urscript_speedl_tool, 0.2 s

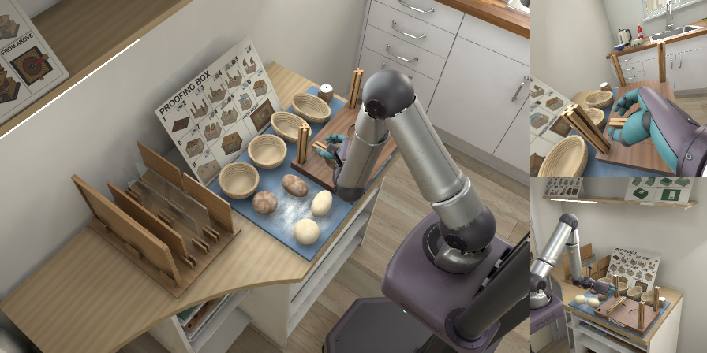R 167 1138 901, -55 57 62, 71 -8 70, 31, tips 15 24 125, 24 70 125, 7 70 125, -10 40 66, -22 39 60. Base. Camera 1283, -1 82 57, 100 1 0

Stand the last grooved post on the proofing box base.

speedl(in_tool([0.024, 0.069, 0.028, 0.09, -1.08, -0.07]), a=5)
rq_move(172)
set_thumb([0.000, 0.000, 0.000])
set_index([0.000, 0.000, 0.000])
set_middle([0.000, 0.000, 0.000])
set_ring([0.000, 0.000, 0.000])
set_little([0.000, 0.000, 0.000])
set_base([0.000, 0.000, 0.00])
